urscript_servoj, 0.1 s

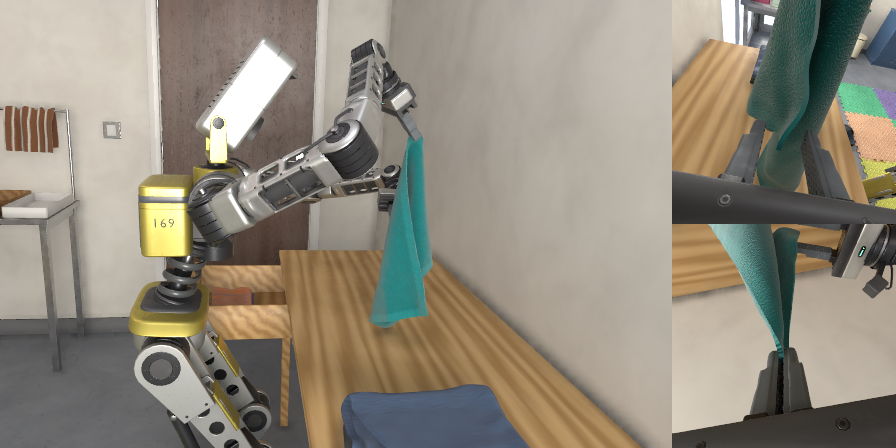R joints 120 26 -67 85 -95 100 56, 492 -84 1291, 62 16 -76, -12 99 11, 3. L joints 77 30 -64 75 128 -68 -60, 515 4 1058, -11 -90 -43, -99 12 0, 36. Torso joints 376. Base. Camera 89 -1218 1363, 19 95 -24, 98 -19 5
servoj([2.1008, 0.4492, -1.1720, 1.4805, -1.6538, 1.7470, 0.9705]) # right
rq_move(249) # right
servoj([1.3417, 0.5260, -1.1222, 1.3087, 2.2369, -1.1915, -1.0524]) # left
rq_move(171) # left
set_torso([0.376])
set_base([0.000, 0.000, 0.0000])

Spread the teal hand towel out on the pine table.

servoj([2.1016, 0.4485, -1.1725, 1.4805, -1.6544, 1.7481, 0.9730]) # right
rq_move(254) # right
servoj([1.3322, 0.5045, -1.1278, 1.3126, 2.2203, -1.1661, -1.0448]) # left
set_base([0.000, 0.000, -0.0002])
